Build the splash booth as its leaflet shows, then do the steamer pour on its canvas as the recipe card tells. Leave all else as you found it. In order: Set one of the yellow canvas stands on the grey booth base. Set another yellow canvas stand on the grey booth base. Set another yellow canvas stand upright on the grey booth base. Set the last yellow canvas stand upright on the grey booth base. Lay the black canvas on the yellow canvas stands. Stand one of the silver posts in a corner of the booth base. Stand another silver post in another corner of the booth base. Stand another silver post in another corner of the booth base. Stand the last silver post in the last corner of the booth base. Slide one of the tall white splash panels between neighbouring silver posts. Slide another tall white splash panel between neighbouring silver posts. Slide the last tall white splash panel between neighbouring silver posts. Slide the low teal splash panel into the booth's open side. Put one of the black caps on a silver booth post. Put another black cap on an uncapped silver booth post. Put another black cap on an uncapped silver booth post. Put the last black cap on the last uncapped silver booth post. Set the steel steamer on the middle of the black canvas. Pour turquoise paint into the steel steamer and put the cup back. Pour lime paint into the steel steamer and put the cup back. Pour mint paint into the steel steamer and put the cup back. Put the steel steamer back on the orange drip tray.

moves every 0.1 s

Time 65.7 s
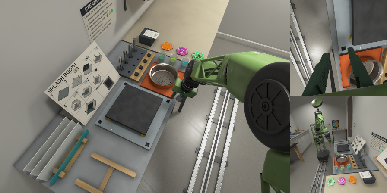C558 R545692366484599506406483528038e559551278

R510488505494499484500
R508491504495499488500
R505496502497500492500
R501499500
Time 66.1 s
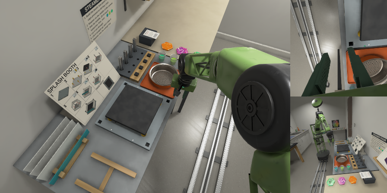C558 R548688368499600501404499528038e554552278

hold
hold
R500501500
hold
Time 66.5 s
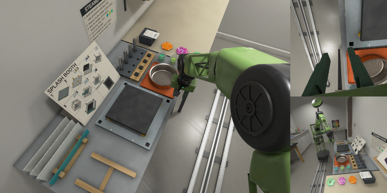C558 R548688368500600500404500528038e553552278

hold
R500501499
hold
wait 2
R502501502500495500500
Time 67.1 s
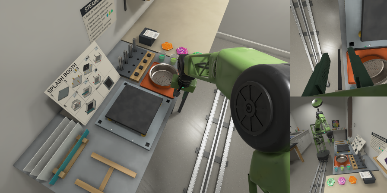C558 R548689368500600500404500528038e553552278

R504502503500490500500
R508504505500484500500
R510505506500478500500
R513506508500473500500
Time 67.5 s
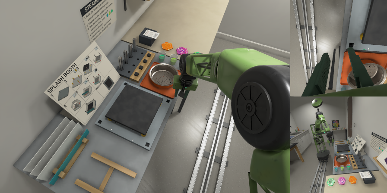C558 R551690369500600500400500505038e555554279

R514507509500471500500
R514507508500473500500
R512507507500476500500
R508504505500482500500
